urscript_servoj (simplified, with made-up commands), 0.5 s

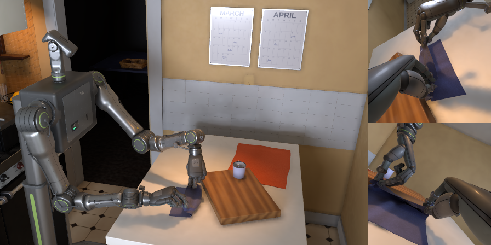R joints 6 -7 99 31 -22 -31, 700 -124 972, 73 25 -63, 64 8 77, 0, tips 17 48 149, 29 60 150, 8 61 150, -12 51 66, -26 50 60. L joints 48 -5 70 16 -104 -49, 697 48 980, -11 31 -94, -31 89 33, 0, tips 19 -49 147, 28 -68 149, 8 -67 149, -12 -51 67, -26 -50 60. Torso joints 869. Camera 1033 -1508 1992, -22 89 -39, 97 24 1
right: servoj([0.1067, -0.1258, 1.7345, 0.5491, -0.3880, -0.5497])
right: rq_move(255)
right: set_thumb([0.017, 0.048, 0.149])
right: set_index([0.029, 0.060, 0.150])
right: set_middle([0.008, 0.061, 0.150])
right: set_ring([-0.012, 0.051, 0.066])
right: set_little([-0.026, 0.050, 0.060])
left: servoj([0.8395, -0.0931, 1.2151, 0.2875, -1.8071, -0.8544])
left: rq_move(255)
left: set_thumb([0.019, -0.049, 0.147])
left: set_index([0.028, -0.068, 0.149])
left: set_middle([0.008, -0.067, 0.149])
left: set_ring([-0.012, -0.051, 0.067])
left: set_little([-0.026, -0.050, 0.060])
set_torso([0.869])

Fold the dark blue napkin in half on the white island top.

right: servoj([0.0638, -0.1159, 1.7502, 0.6705, -0.3791, -0.5802])
right: set_thumb([0.019, 0.066, 0.143])
right: set_index([0.026, 0.050, 0.146])
right: set_middle([0.007, 0.052, 0.145])
right: set_ring([-0.012, 0.051, 0.067])
right: set_little([-0.026, 0.049, 0.060])
left: servoj([0.8167, -0.1359, 1.2388, 0.1977, -1.8649, -0.8976])
left: set_thumb([0.019, -0.060, 0.143])
left: set_index([0.027, -0.061, 0.146])
left: set_middle([0.007, -0.059, 0.145])
left: set_little([-0.025, -0.049, 0.061])
